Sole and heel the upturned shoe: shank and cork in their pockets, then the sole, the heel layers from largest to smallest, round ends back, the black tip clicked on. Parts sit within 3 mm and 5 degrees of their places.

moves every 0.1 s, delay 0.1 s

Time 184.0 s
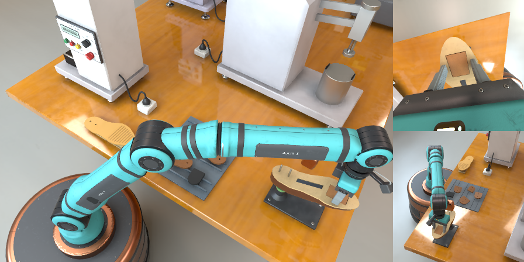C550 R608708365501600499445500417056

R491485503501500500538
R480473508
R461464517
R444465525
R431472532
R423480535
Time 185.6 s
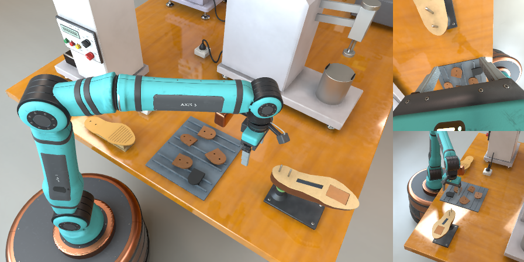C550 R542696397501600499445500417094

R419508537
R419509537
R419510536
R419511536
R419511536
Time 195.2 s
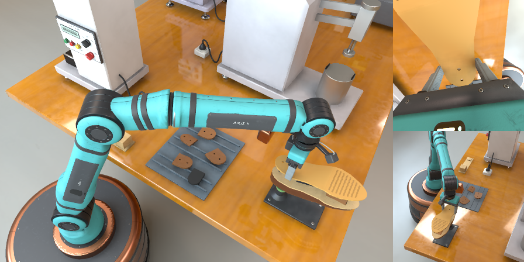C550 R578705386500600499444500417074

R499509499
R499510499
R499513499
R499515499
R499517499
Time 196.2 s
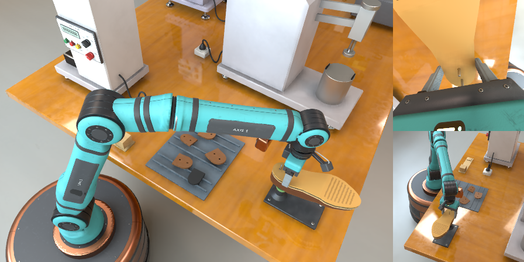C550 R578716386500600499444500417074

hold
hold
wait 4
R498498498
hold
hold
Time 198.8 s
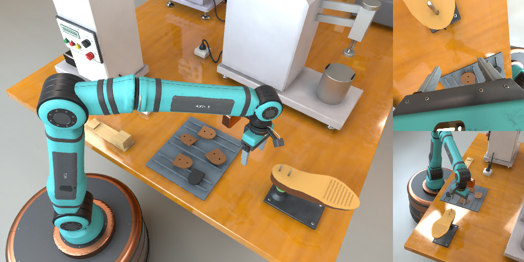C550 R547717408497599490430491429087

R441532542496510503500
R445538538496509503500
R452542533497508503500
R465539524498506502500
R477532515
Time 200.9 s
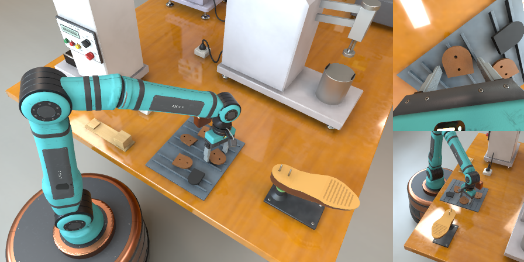C550 R520745427490598485420483442084

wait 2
R499499500501500500460
R499499500501500500460
R499499500500500500460
R499499499500500500490
R500490498500502500490
R502474497500505500490
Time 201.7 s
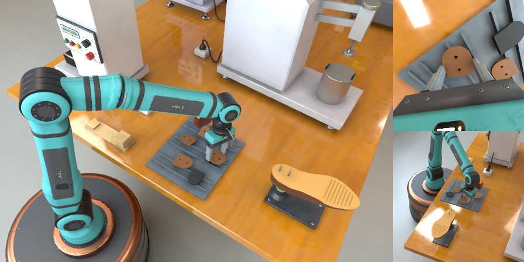C550 R520745427490598485420483442065

R508455493501514499500
R516440487501526499500
R525436481502537498500
R530440477502545498500
R533448475502549497500
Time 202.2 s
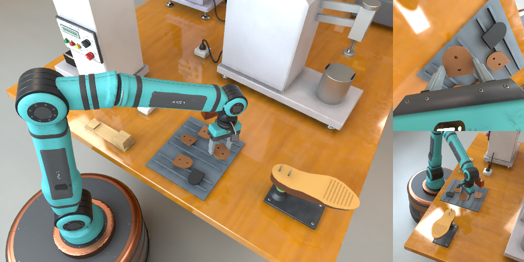C550 R524730424488599488410484459065

R534456474501551497500
R534462473501552496500
R535467474500552496500
R535471474500552496500
R535474474499552496500
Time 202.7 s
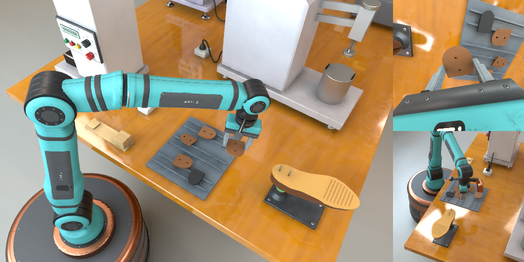C550 R537714415488599499403488522065

R534476473499552497500
R534479474499552497500
R534481474498552497500
R535483474498552497500
R535485474497552497500
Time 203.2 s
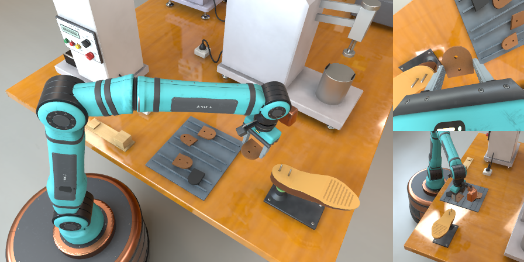C550 R550705405492600504438492578065

R535486474497552497500
R534488474497552497500
R534490474496552498500
R534494474496551499500
R533498475496550499500
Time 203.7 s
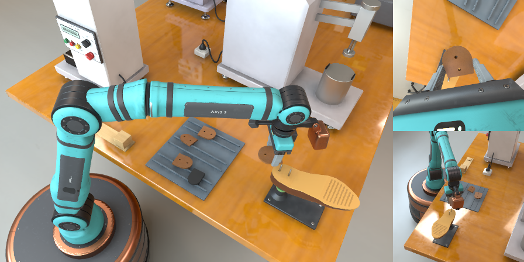C550 R563701396499600504501496600065

R529503478497543500500
R522507483498534500500
R514508489499522500500
hold
hold
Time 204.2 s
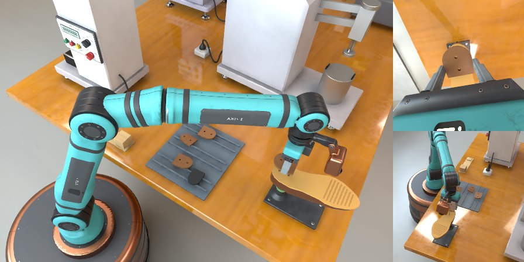C550 R574702388500600501552500586065

hold
hold
hold
R499502499
R499506499
R499508499
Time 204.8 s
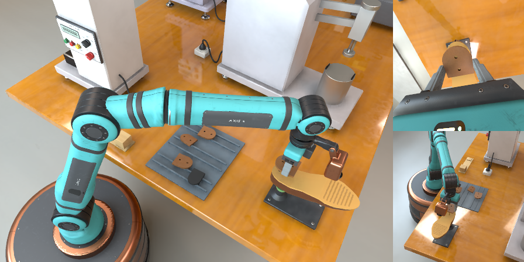C550 R575703388500600500555500583065

R499510499
R499513500
R499516500
R499519499
R499520499
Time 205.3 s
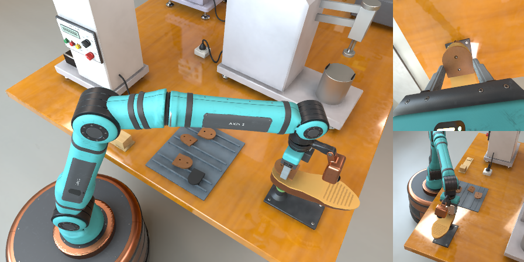C550 R575708388500600501555500583065

R498517499
R499512499
hold
hold
hold
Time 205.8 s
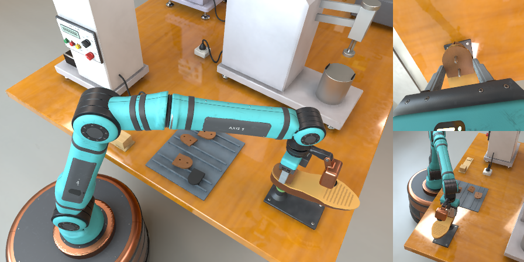C550 R575714388500600501555500583065

hold
R498499499499500500513
hold
hold
R499498500
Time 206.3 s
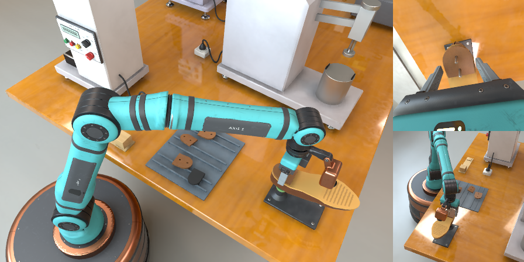C550 R575714387500600500555500583078

hold
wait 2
R488490504
R474483509500499500500
R453482517499498501500
R436487523498497502500
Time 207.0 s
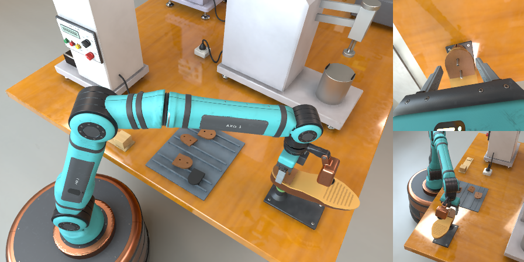C550 R573713388500600500555501583078

R425499528497496503500
R420507529496496503500
R419513530496496503500
R419517530497496503500
R420520530497497503500
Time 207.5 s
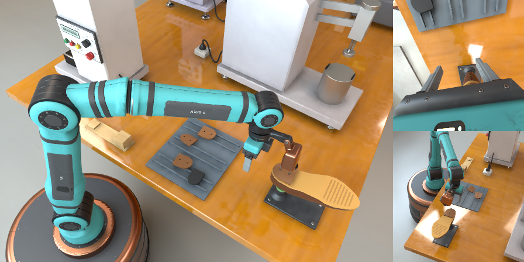C550 R544713399497600495551506586078

R420522529497497503500
R420525529497497503500
R421527529497496503500
R422530528497496503500
R424532528497496503500
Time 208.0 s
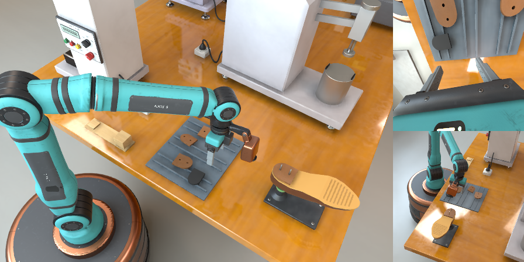C550 R515722411494599491547511588078

R428536526497497503500
R434538524497497503500
R449536518
R466530512
R482520506
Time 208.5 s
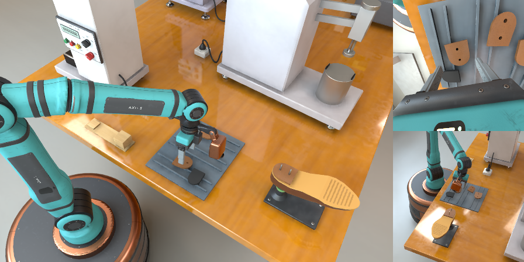C550 R491736420491599486543516589078

hold
hold
hold
hold
R496505500500500500493
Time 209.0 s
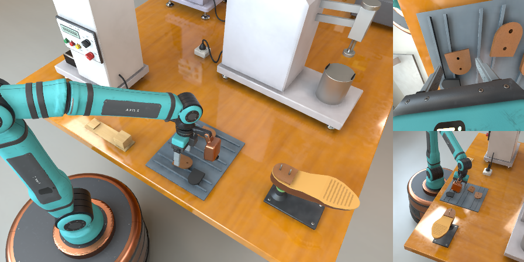C550 R488740421490599486543517589078

R494511500
R494515500
R495515499
R497511499
R498507499
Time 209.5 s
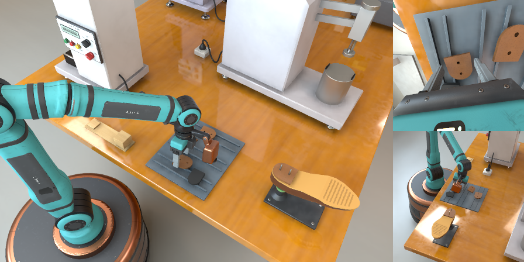C550 R487744421490599486543517589071

hold
hold
hold
hold
R499500500500500500460
R499499500500500500460
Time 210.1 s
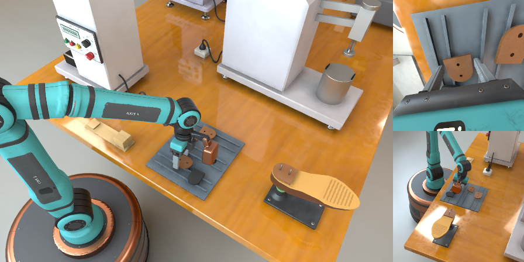C550 R486745421490599486543517589071

R499499500500500500460
R499499500500500500490
R502491498500497500490
R507477496500491500490
R518462492501481499500
R530452488502470499500
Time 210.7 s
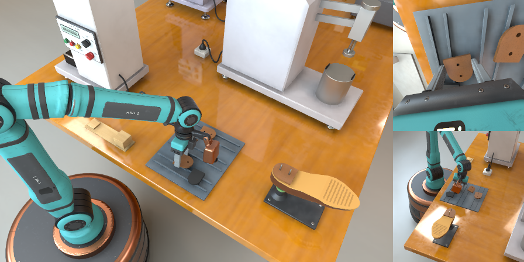C550 R487744421490599486541517590060

R541450484502460499500
R548453481502454499500
R550458480502451499500
R551463480503450499500
R551466480503450500500
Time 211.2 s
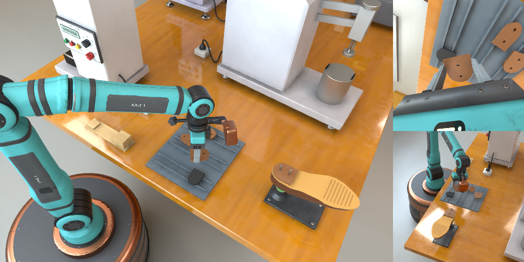C550 R503726415499599486488514598060

R551469480503450500500
R551471480502450501500
R551472480502450501500
R551474479502450501500
R551475479502450501500
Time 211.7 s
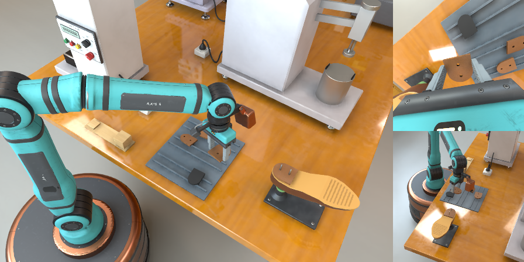C550 R522715408505599491431510572060

R551477479502450502500
R551478479501450502500
R551479480501450502500
R552481480501450502500
R551482480500450503500
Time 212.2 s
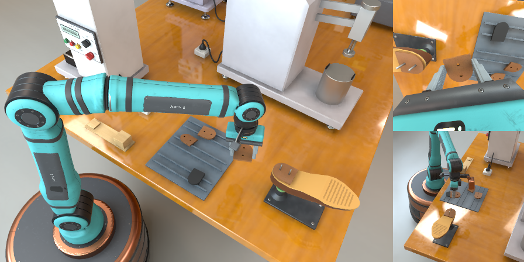C550 R542707400506600498401506516060

R551483480500450503500
R551485480499450503500
R551487480499450502500
R550491480499450502500
R549495480499452502500
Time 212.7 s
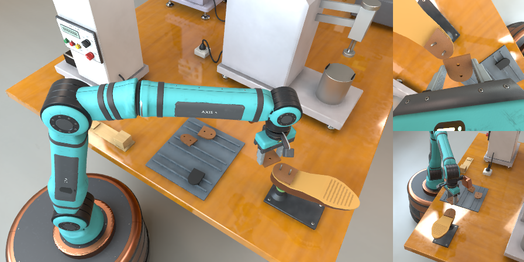C550 R561701393503600501412503453060

R542501482498458502500
R532507487498468501500
R520509492499479501500
hold
hold
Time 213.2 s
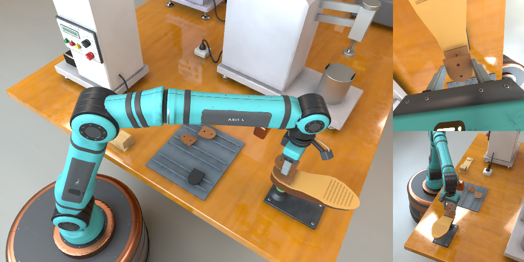C550 R575703387500600500443500418060

hold
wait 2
R500502499
R500506499
R499508499
R499510499
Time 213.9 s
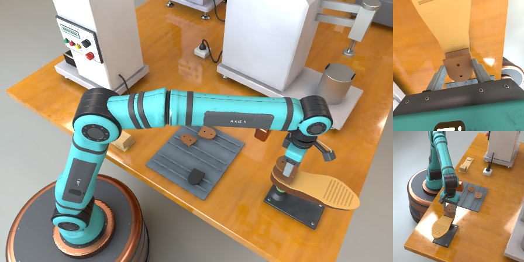C550 R576703387500600500445500417060

R499511499
R499513499
R499515500
R499515499
R498512500
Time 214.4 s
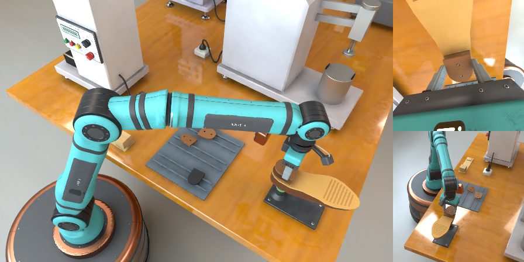C550 R576709387500600500444500417060

R499509499
hold
hold
hold
hold
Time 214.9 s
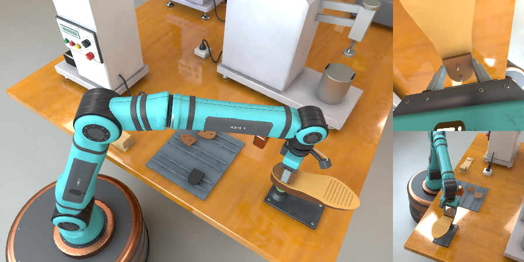C550 R576712387500600500444500417060

R498499500500500500513
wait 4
R499499499
hold
hold
R491489508
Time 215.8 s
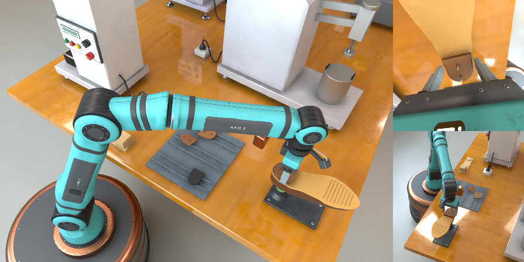C550 R576713387500600500444500417073

R481481519500499500500
R465479536
R452484550500498499500
R443495559500498500500
R439503563500497500500
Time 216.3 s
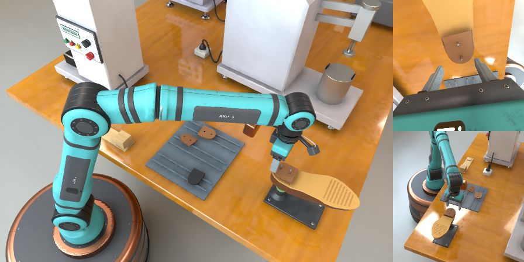C550 R568708395500600500445500416073

R438510563
R438515564500497500500
R438519563
R438522563501497500500
R439525562
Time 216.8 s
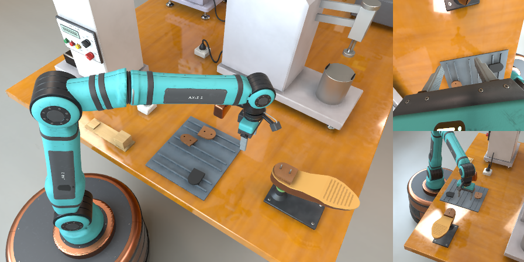C550 R544712421501600499448499415073

R440528562501498501500
R441532561501498501500
R443536559501498501500
R447542554501498500500
R453546548501498500500
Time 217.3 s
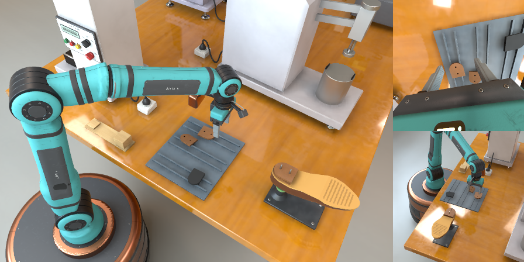C550 R523724444500600499450500413073

R465543536
R477536523
R487523511
R494512504
hold
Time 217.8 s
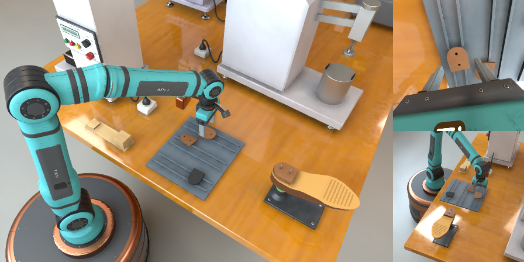C550 R512738456500600499451500413073

hold
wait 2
R499505500
R499512500
R499516499
R499515499
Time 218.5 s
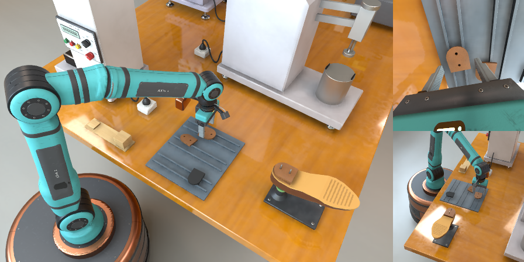C550 R512740456500600500452500412073

R499511499
R498508499
hold
hold
hold
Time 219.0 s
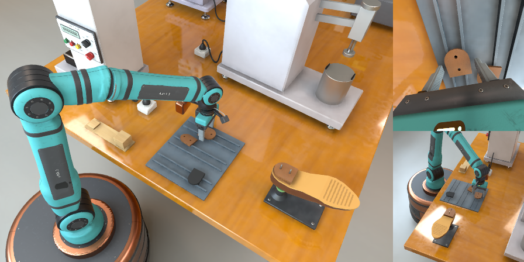C550 R512745456500600500452500412073

hold
R500499500500500500460
R500499500500500500460
R500499500500500500460
R499498500500500500490
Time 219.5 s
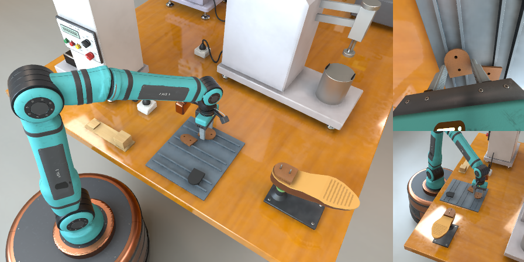C550 R512745456500600500452500412055

R499496499500501500490
R503483494500506500490
R509468488500514500500
R518455479500527500500
R526450471500539500500
R532452465500547500500
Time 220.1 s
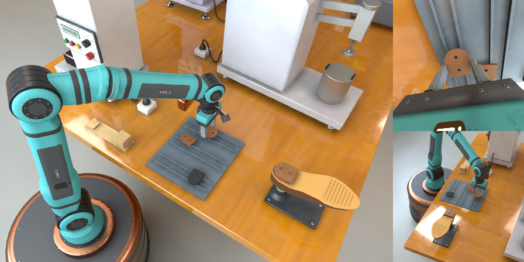C550 R513740454500600500445500416055

R535457461500552500500
R535462460500553499500
R535466459499554499500
R535468460499553499500
R535470460499553500500
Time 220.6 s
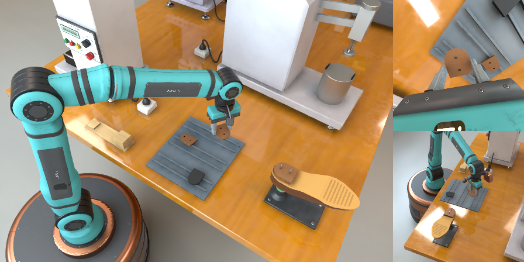C550 R526723440500600500405500469055

R536472460500553500500
R536474459500553499500
R536476459500554499500
R536476460499554499500
R535478460499554500500
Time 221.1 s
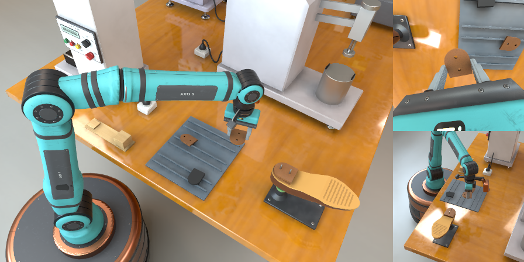C550 R540713425500600500407500537055

R536479460499553500500
R535480460500553500500
R536481460500553499500
R536483460500553499500
R536484460499553500500
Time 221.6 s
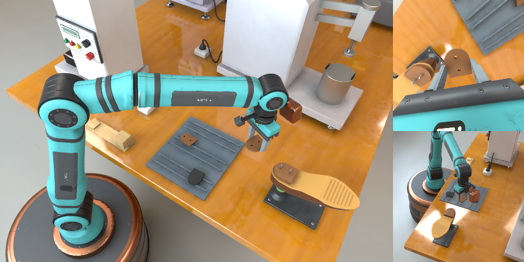C550 R554706411499600500453499588055

R536486460499554500500
R535489460499553500500
R534493461500552500500
R532497463500549500500
R526503470500540500500
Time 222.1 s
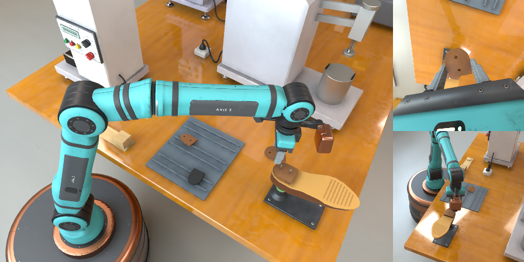C550 R567701396500600500520500598055

R519508478499529500500
R510508487
R504505494499508499500
hold
hold
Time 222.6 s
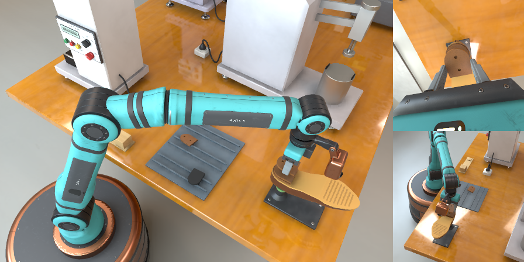C550 R575704388499600500555500584055

hold
hold
R499502499
R499505499
R499508499
R499510500
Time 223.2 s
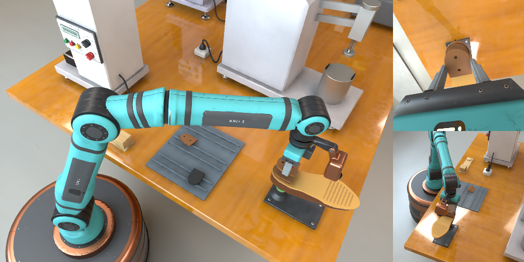C550 R575705388500600500556500583055

R499513500
R499515500
R499514499
R499511499
hold
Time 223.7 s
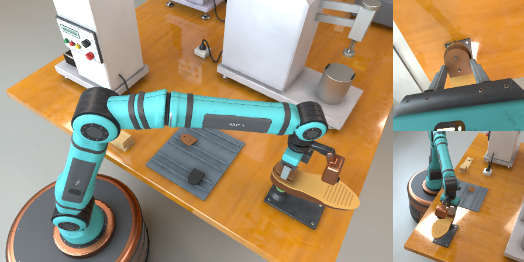C550 R575710388500600500556500583055

hold
hold
hold
R499499500500500500513
hold
hold
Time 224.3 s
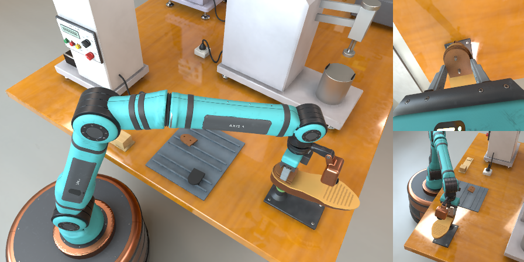C550 R575711388500600500556500583059

hold
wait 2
R489490506
R478482514499501501500
R461481527498501501500
R448487537497502502500
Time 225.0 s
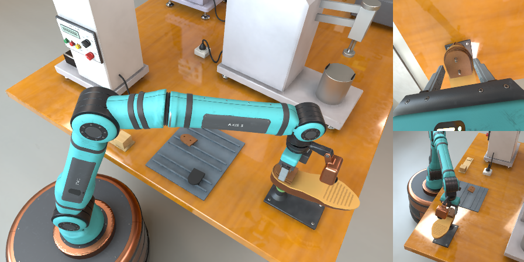C550 R574711388500600500556500583068

R439498544496502502500
R434505547496502503500
R433511548496502503500
R432515548496502503500
R433518548496502502500
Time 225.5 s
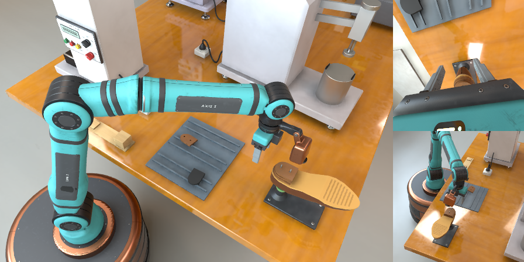C550 R552709405497600495558506581068

R433520548496502502500
R434522547496502503500
R434524547496502503500
R435526546496502503500
R435529546497502503500
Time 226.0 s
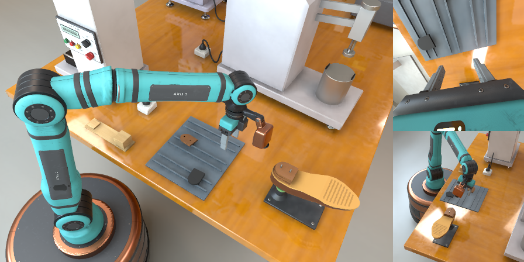C550 R528716423494599489560512579068

R436531546497502503500
R437533545497502503500
R441537542497502503500
R446539538497502502500
R459536529498502502500
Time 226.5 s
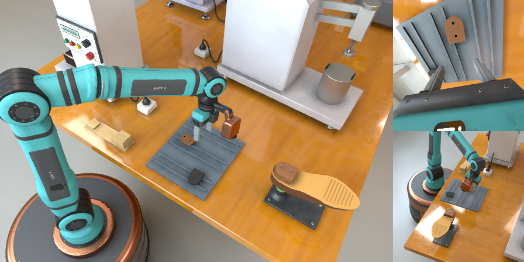C550 R505728440490598484561518577068

R472530519
R485519510
hold
hold
hold
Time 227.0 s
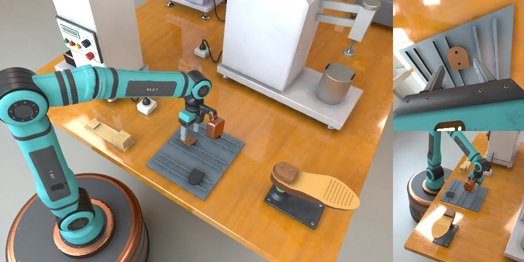C550 R494739448489598482562521576068

hold
R499505499500500500490
R498511498
R497515497
R497515497
